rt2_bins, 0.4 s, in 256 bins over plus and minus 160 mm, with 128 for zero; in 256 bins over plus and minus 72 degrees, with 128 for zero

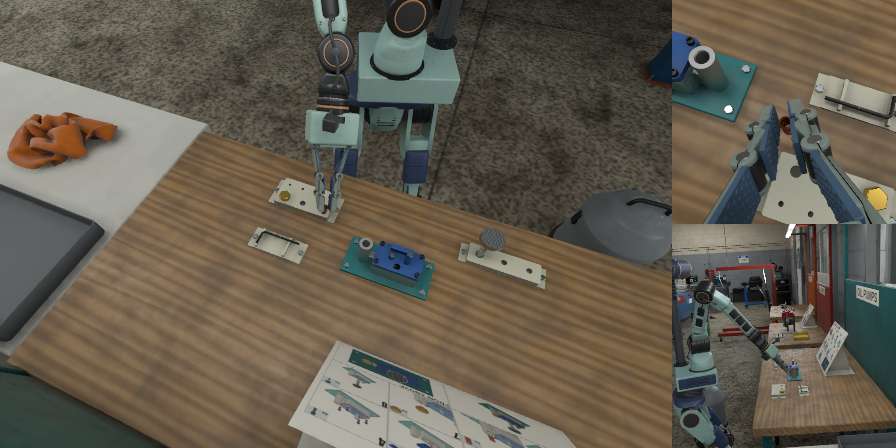R 484 -171 106, 62 -5 -78, 19 -96 20, 12. Base. Camera 888 -139 681, -52 -1 -85, -4 100 1

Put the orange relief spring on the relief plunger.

0 173 176 151 141 123 128 255 128 128 128
